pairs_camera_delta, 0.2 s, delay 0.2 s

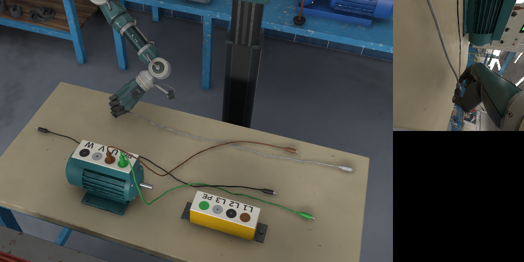R -292 -79 1575, -76 25 60, -27 71 -65, 3, tips 17 34 106, 18 59 108, 6 44 66, -10 42 59, -22 41 54. Base. Camera 1163, 0 -67 -75

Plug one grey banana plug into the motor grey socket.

position x=+1 y=+1 z=-27 rotation rx=-4.5 ry=+5.5 rz=-0.5 grip=-3 thumb thumb_x=+0 thumb_y=+6 thumb_z=-3 index index_x=+1 index_y=-7 index_z=-3 middle middle_x=+0 middle_y=+0 middle_z=-2 ring ring_x=+0 ring_y=+1 ring_z=-2 little little_x=+0 little_y=+1 little_z=-2
